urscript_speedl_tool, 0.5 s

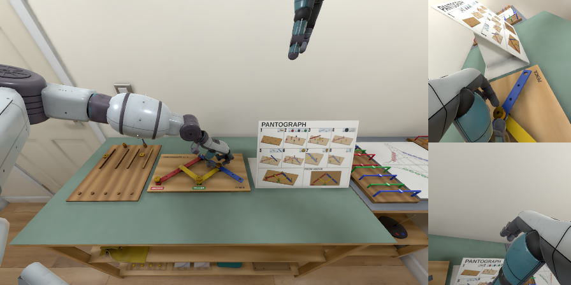R 209 43 434, 0 100 0, 45 0 89, 119, tips 21 -14 152, 30 130 154, 6 130 155. L 23 527 469, 1 100 -3, -96 0 -28, 15, tips 24 -33 133, 26 -83 135, 9 -54 92. Base. Camera 572, 0 63 77, 100 0 0

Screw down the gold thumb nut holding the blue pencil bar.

speedl(in_tool([0.000, 0.000, 0.000, 0.00, 0.00, 0.00]), a=5) # right
rq_move(0) # right
set_thumb([0.000, 0.000, 0.000]) # right
set_index([0.000, 0.000, 0.000]) # right
set_middle([0.000, 0.000, 0.000]) # right
speedl(in_tool([0.001, 0.004, 0.002, 0.01, 0.00, -0.95]), a=5) # left
rq_move(221) # left
set_thumb([0.000, 0.000, 0.000]) # left
set_index([0.000, 0.000, 0.000]) # left
set_middle([0.000, 0.000, 0.000]) # left
set_base([0.000, 0.000, 0.000])
